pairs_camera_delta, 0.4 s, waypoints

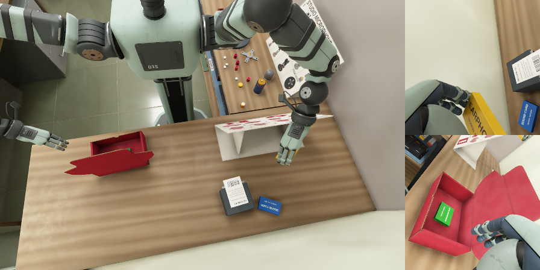R -580 24 786, -1 36 93, 97 22 -7, 81, tips 13 -8 104, 18 87 105, 3 87 105, -11 87 102. L 277 48 655, 27 53 81, 58 -76 30, 81, tips 13 9 104, 17 -87 105, 4 -86 106, -11 -82 102. Base. Camera 1754, 2 -36 -93

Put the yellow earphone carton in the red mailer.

R: position x=-1 y=+0 z=+0 thumb thumb_x=+0 thumb_y=+0 thumb_z=+1 index index_x=+0 index_y=+0 index_z=+0 middle middle_x=+0 middle_y=+0 middle_z=+0 ring ring_x=+0 ring_y=+0 ring_z=+0 | L: position x=-87 y=+49 z=-18 rotation rx=-0.3 ry=+0.5 rz=+1.6 grip=-13 thumb thumb_x=+0 thumb_y=-13 thumb_z=+3 index index_x=+0 index_y=+4 index_z=+1 middle middle_x=+0 middle_y=+2 middle_z=+0 ring ring_x=+0 ring_y=-1 ring_z=+0 | base forward=+0 left=+0 turn_left=+0.0
